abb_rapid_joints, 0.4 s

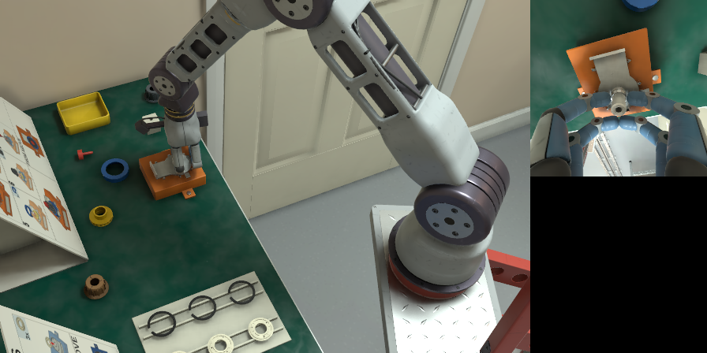R joints 29 42 104 -3 35 50, 759 -270 41, -5 -1 -100, 24 -97 0, 19, tips 18 -17 130, 18 18 131, -18 7 131, -18 -7 130. Torso joints 400. Camera 659 692 1165, -5 -64 -77, -100 0 6
MoveAbsJ [28.8,42.4,104.4,-3.3,35.4,50.3], vmax, fine, tool0;
g_MoveTo 18.8;
Set_thumb [18.4,-16.5,130.3];
Set_index [18.4,18.2,130.6];
Set_middle [-18.4,7.3,130.6];
Set_ring [-18.4,-7.1,130.3];
Set_torso [399.6];

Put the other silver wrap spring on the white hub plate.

MoveAbsJ [28.8,40.3,104.4,-3.2,37.5,50.1], vmax, fine, tool0;
g_MoveTo 35.7;
Set_thumb [18.4,-25.8,130.3];
Set_index [18.4,27.2,130.2];
Set_middle [-18.4,22.3,130.6];
Set_ring [-18.4,-22.1,130.4];
